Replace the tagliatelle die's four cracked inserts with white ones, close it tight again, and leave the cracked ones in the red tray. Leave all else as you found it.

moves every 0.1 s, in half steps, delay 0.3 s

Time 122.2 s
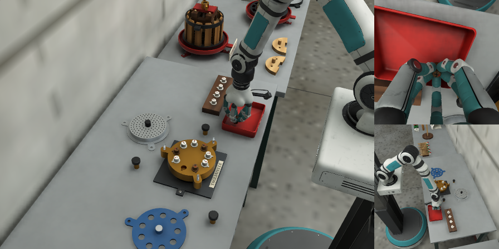C543 R552741513500600500410500457013t500485646i514495646m509512646r492511646l487496646e579584485

Rt500497499i503499499m502502499r499503499l497499499
Rt500493500i506498500m504505500r496506500l493498500
R502492499t500498500i502499500m502502500r498503500l497499500
R502472499t500499501i501500501m501502501
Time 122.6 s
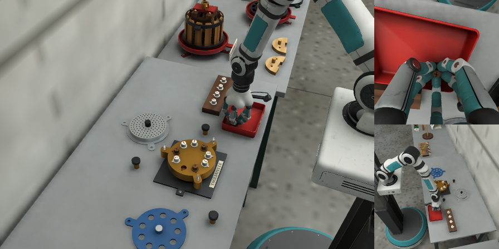C543 R552742513500600500410500457016t500484646i515495646m510513646r491512647l485496646e579585485

R499448503500502500500i500500501
R492430511500504500500
R477430530500506500500
R452448559500510500500r500501500l499499501
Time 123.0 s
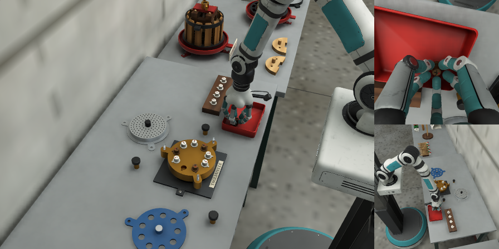C543 R552738513500600500410500457024t500480646i519494646m512516646r489516646l481494646e581581483

R434472582500514500500
R429492589500516500500
R437508578500514500500
R456520554
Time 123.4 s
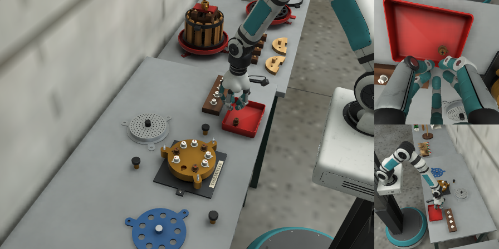C543 R544725523500600500407500463024t500480647i519494647m512516647r489516646l481494646e582579482

R477522530501504502500
R492512511
R501502502
hold
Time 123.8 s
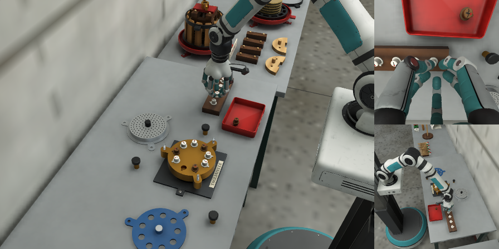C543 R532728537501600500405500470024t500480647i519494647m512516647r489516646l481494647e577589488

hold
R502512499
R502526499
R503536501
